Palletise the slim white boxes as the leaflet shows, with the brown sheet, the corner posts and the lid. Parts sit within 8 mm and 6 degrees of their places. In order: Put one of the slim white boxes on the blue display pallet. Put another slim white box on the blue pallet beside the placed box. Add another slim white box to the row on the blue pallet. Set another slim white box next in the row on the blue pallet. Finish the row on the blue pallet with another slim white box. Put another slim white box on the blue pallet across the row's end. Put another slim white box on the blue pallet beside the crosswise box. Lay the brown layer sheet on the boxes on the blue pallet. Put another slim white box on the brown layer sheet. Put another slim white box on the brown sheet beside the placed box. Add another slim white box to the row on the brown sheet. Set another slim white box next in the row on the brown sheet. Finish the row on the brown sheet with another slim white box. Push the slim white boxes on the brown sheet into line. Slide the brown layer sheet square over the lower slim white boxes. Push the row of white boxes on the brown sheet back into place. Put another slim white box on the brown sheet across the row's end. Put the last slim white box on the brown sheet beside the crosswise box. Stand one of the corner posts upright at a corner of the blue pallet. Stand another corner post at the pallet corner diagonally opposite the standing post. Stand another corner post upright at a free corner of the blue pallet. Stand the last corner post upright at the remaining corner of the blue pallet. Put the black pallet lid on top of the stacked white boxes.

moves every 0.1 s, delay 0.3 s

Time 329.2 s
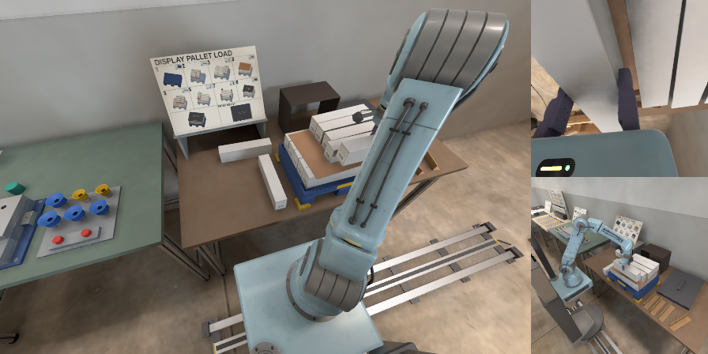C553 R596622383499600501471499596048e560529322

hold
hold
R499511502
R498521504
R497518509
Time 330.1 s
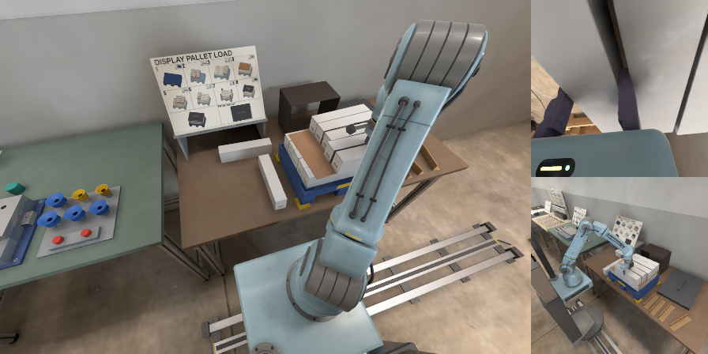C553 R595633385499600501471499596048e562534329

R500501499
hold
hold
R499501501500500500511
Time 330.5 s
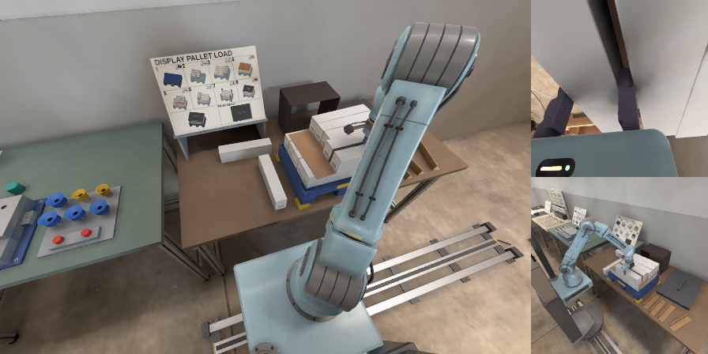C553 R594634387500600501471499596048e562535330

R499501502
hold
hold
hold
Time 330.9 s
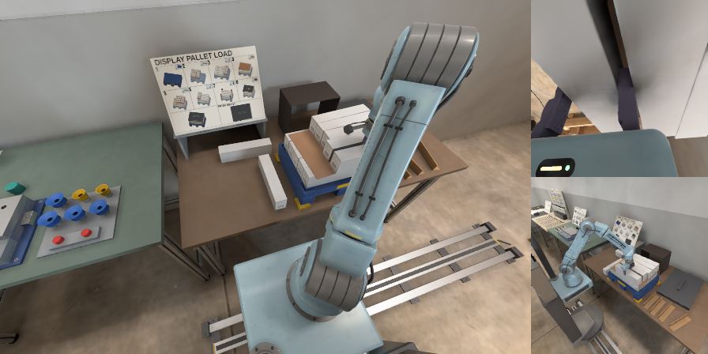C553 R594635387500600501471499596056e562535330

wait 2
R500488500
R500477499
R502479492
R505488484
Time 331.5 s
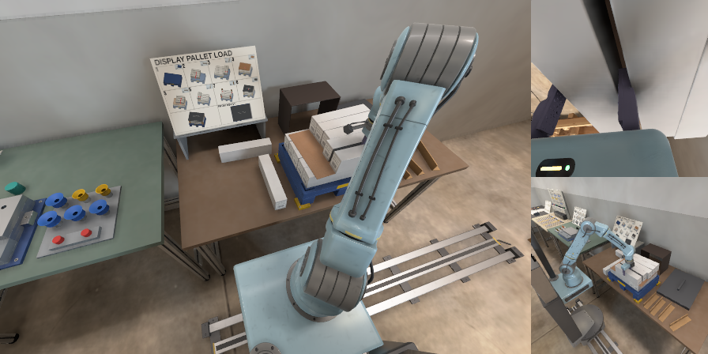C553 R594634387500600501471499596060e562535330

R510495472
R512499464
R509506469
R505512482
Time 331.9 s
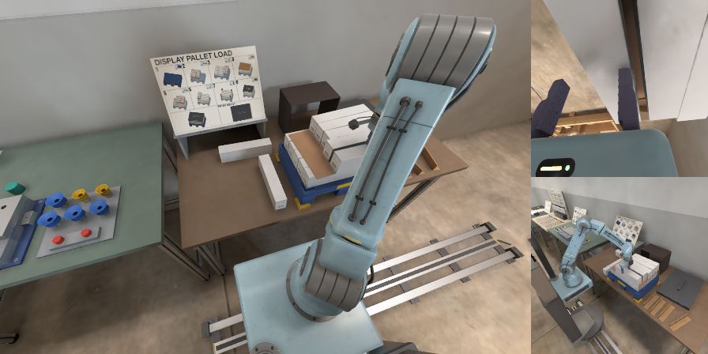C553 R596627382500600501471499596060e561531325

R502518495
R500519502
R497514508
R496505512
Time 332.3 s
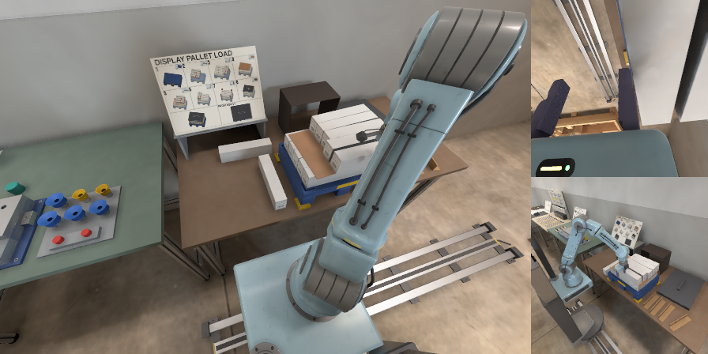C553 R599629372500600501471499596060e562528319

R497501509
R499500503
hold
hold
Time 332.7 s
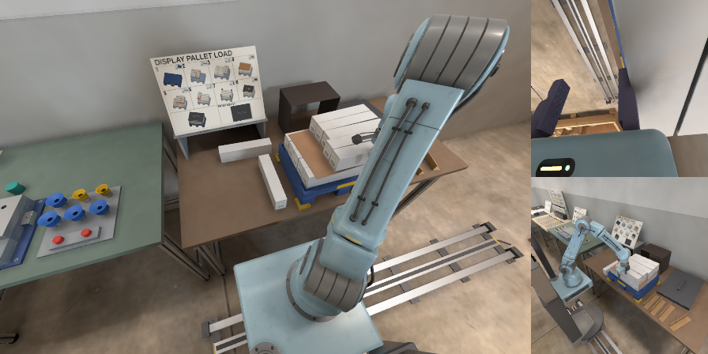C553 R598635375500600501471499596060e563531324

R501495498
R502488496
R502476497e497491486
R502468500e496490484
R504469508
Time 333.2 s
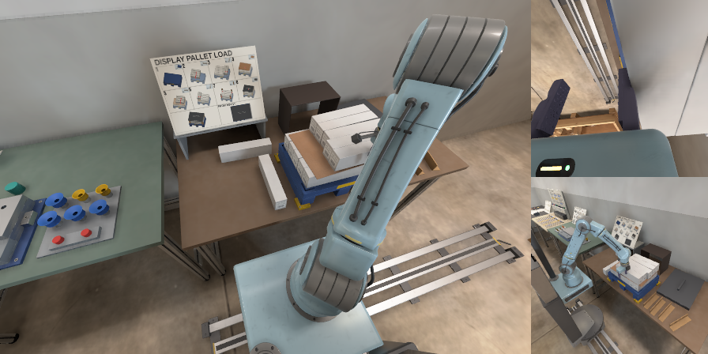C553 R598634375500600501471499596060e563531323

R509476517
R518489530
R524500540500499500460
R528507547500499500460
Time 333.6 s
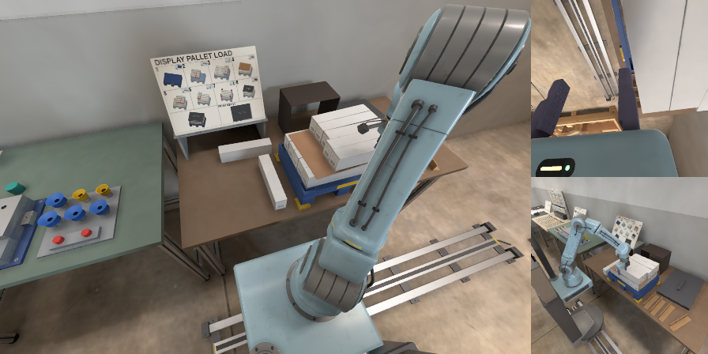C553 R599622376500600501471499596060e562527319

R529508549500500500460
R529508547500500500460
R528508545500500500469
R524508539
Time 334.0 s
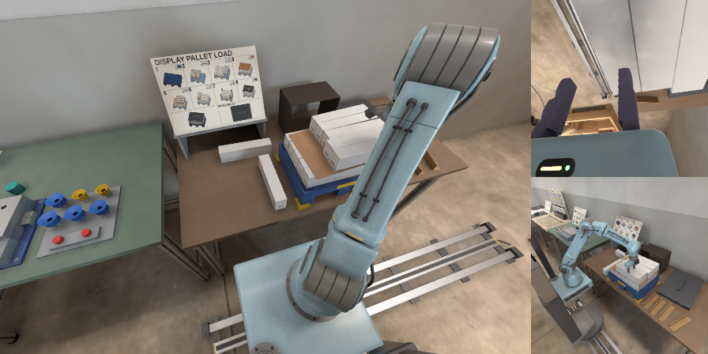C553 R609620392500600501470499595045e568536329

R521507535
R518507530501500499500
R513507522
R508507514
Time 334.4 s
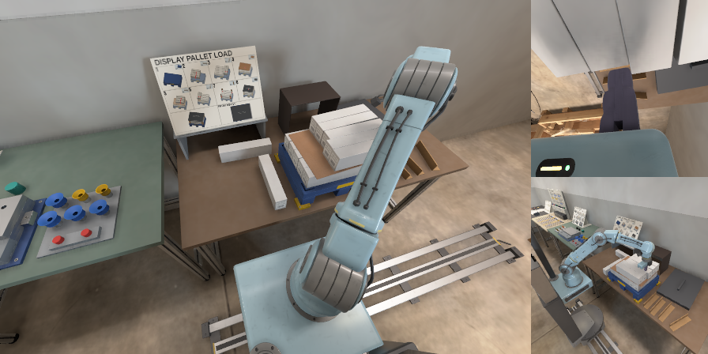C553 R620623411500600500470500595000e577555345

hold
hold
hold
hold
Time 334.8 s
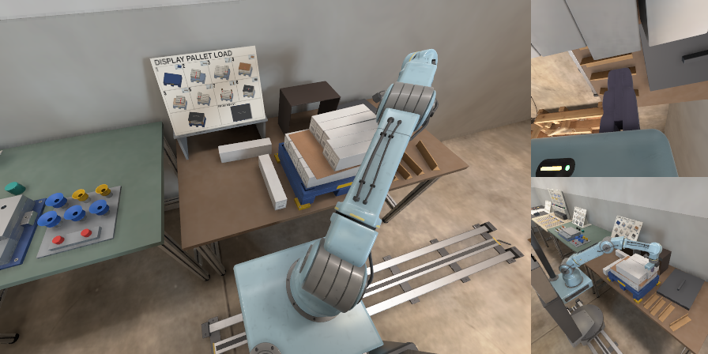C553 R626625420500600501470499595000e582569352

R499511500
R497521499
R495520499
R494511498
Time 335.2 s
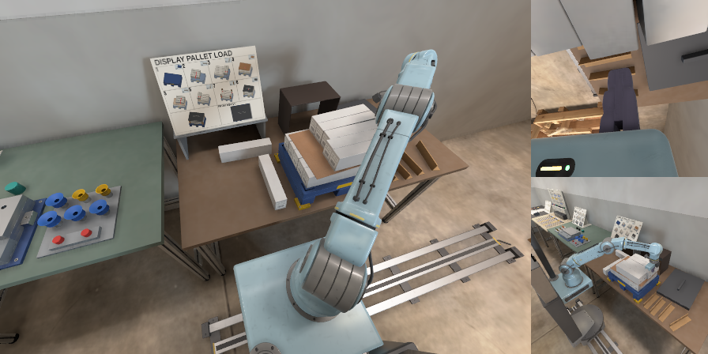C553 R626626421500600501470499595000e582570352

R492504498
R491501498
R492500497
R493500497
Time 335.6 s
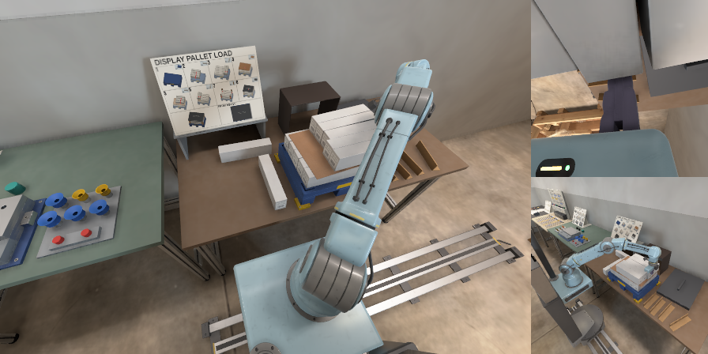C553 R624633420500600501470499595000e581569352

hold
R498500500
hold
hold
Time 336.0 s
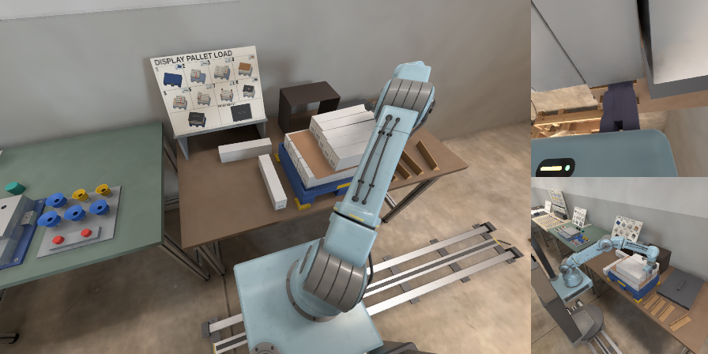C553 R621634419500600501470499595000e579565352

R502494500
R504487501
R504477503501500500500
R502471505503500501500
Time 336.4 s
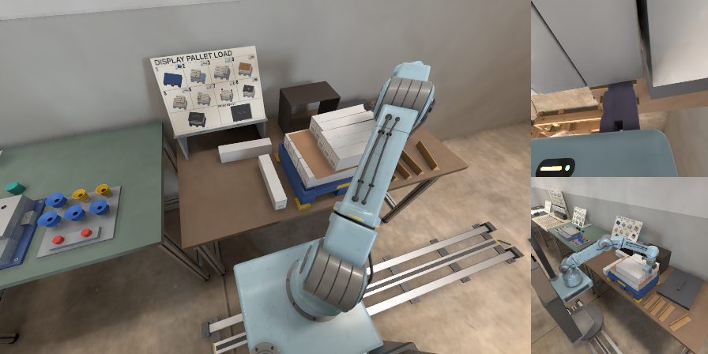C553 R620633419500600501470499595000e578565351

R500477512508500503500
R499489521513500504500
R499499528518500505500
R499504530520500506500
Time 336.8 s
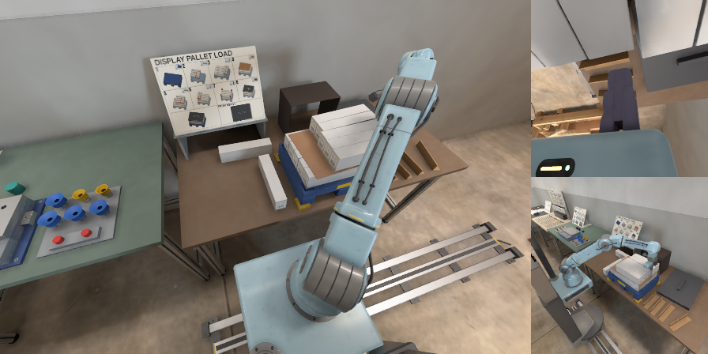C553 R622623421499600505470495595000e579564351

R500510522515500505500
R500514512508500503500
R499510505
hold
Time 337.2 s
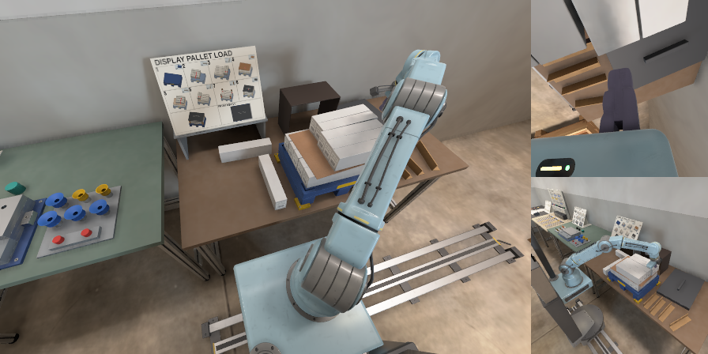C553 R621623433491595529471469591000e583565349

R500500500
hold
R500502500
R499510500
R498518499
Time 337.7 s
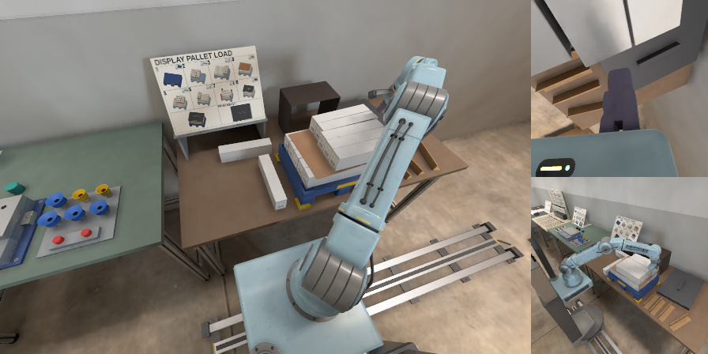C553 R621626435490594533472465589000e585566349

R496518498
R495513498
R494506498
R493502498
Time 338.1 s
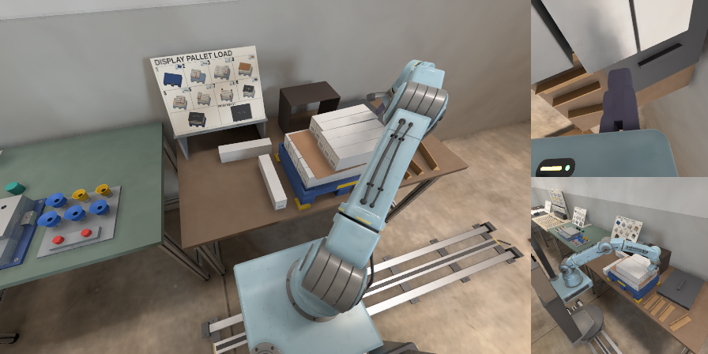C553 R621630434490594533472465589000e585567349

R492500498
R493500498
R495500498
hold
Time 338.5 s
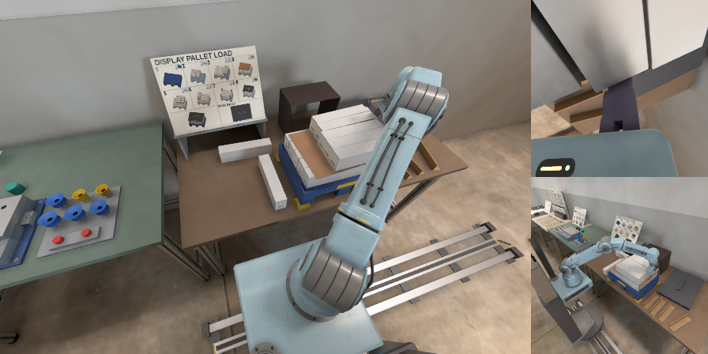C553 R619634434490594533472465589000e584565349

hold
hold
R503496501
R505492501
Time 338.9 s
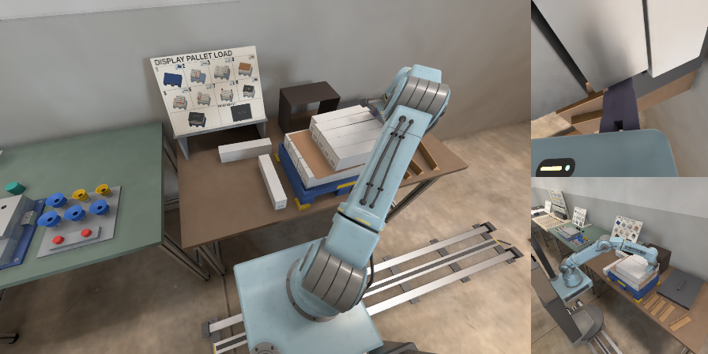C553 R616633433490594533472465589000e583563348

R507494495497499501500
R509500488493498502540
R514511477486497504540
R519521468481495506540
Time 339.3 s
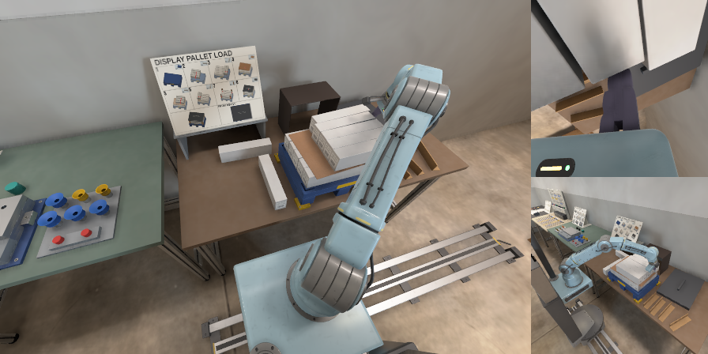C553 R617631433489594533472466590000e583564348

R522525465479495507540
R521526466479495506540
R512523478486497504534
R506520489493498502500
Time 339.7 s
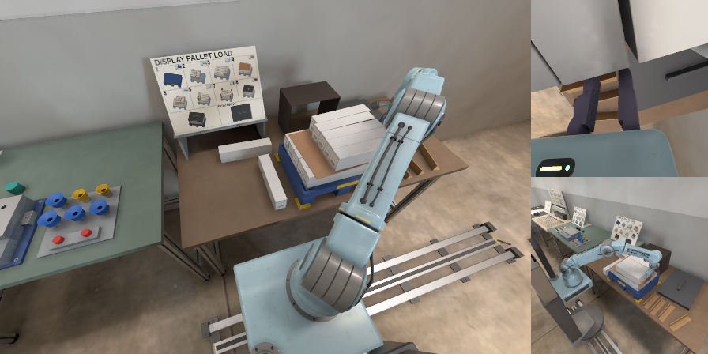C553 R624637422482598510468484594029e587571350

R502511496
hold
hold
hold
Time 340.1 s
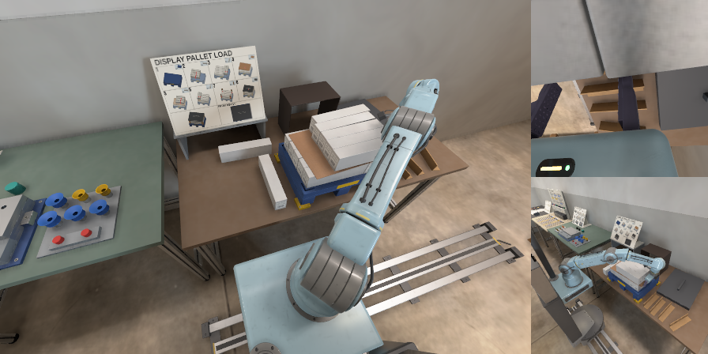C553 R629646414477597492465499594070e593585353

R497506499
R495509498
R495507498
R496502498
R497500499500501500500
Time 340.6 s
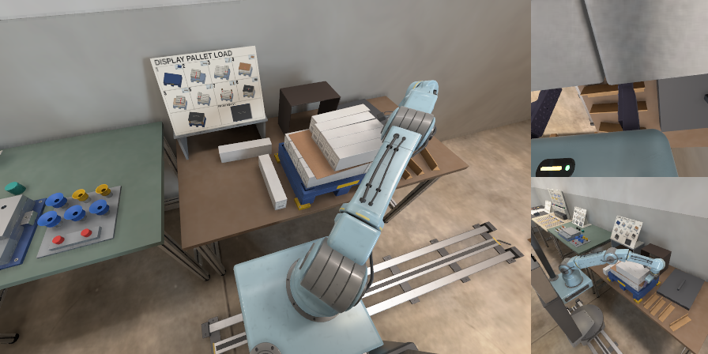C553 R629647414477597492465499594070e593585353

R498499499
hold
R498500499
R498500499500501500500
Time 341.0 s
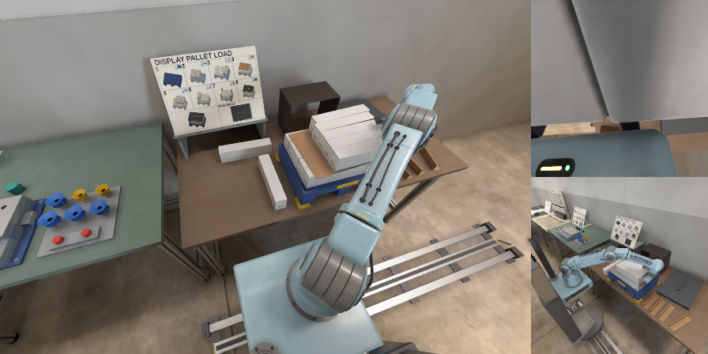C553 R627649413477597492465499594070e592582353

R498500499
hold
R498499499
R498499499500501500500
